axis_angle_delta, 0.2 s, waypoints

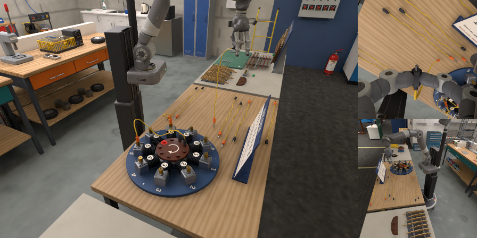R 623 30 1294, 1 1 -100, 32 -95 0, 7, tips 0 -17 158, 30 95 176, 0 13 160, -30 95 176. Base. Camera 525 -1292 1644, -16 82 -56, 98 18 0

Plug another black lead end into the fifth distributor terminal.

position: -2.9 -5.0 3.0; rotation: 0.00 0.18 -0.98 8.6; gripper: 0.0; thumb: 0.0 0.6 -0.3; index: 0.0 0.0 0.0; middle: 0.0 -1.0 -0.5; ring: 0.0 -0.1 0.0
base: 0.0 0.0 0.0
